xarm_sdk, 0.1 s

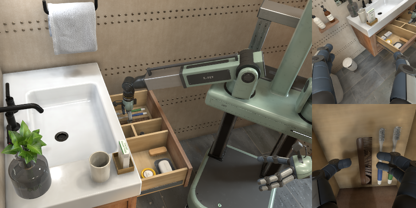R 174 -689 625, 0 0 -100, -73 -68 0, 48, tips 0 -33 129, 12 32 131, -12 32 131. L 568 0 1083, 26 -84 -48, -94 -11 -31, 126, tips 0 75 145, 12 -74 147, -12 -74 147. Camera 1280 -129 1879, -69 -25 -67, -42 90 10
right.set_servo_cartesian([173.9, -688.7, 625.0, 179.9, 0.0, -47.2])
right.set_gripper_position(325)
right.move_thumb(0.0, -33.3, 129.4)
right.move_index(11.5, 31.9, 130.5)
right.move_middle(-11.5, 32.2, 130.6)
left.set_servo_cartesian([568.2, -0.1, 1082.9, -147.2, -55.0, -111.2])
left.set_gripper_position(850)
left.move_thumb(0.0, 75.2, 145.4)
left.move_index(11.5, -74.1, 146.5)
left.move_middle(-11.5, -74.1, 146.5)

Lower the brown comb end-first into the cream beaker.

right.set_servo_cartesian([173.7, -689.1, 611.5, 179.9, 0.0, -47.2])
right.set_gripper_position(329)
right.move_thumb(0.0, -33.7, 130.0)
right.move_index(11.5, 32.6, 130.7)
right.move_middle(-11.5, 32.4, 130.9)
